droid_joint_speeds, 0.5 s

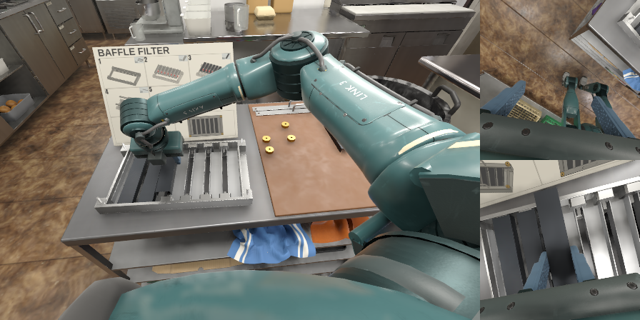R joints 93 16 -109 84 -108 74 99, 555 -78 63, 34 -17 -93, -44 -90 0, 35. L joints 100 70 -78 127 -74 105 -121, 337 278 239, 0 1 -100, 0 -100 -1, 110. Torso joints 413. Base. Head -30 46. Camera 99 -40 492, 60 -35 -72, -50 -87 0

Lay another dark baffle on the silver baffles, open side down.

[-0.05, -0.03, -0.05, 0.05, -0.12, -0.02, 0.13, 1.00, 0.00, 0.00, 0.00, 0.00, 0.00, 0.00, 0.00, 0.00, 0.000, 0.000, 0.000, 0.000, 0.00, 0.00]
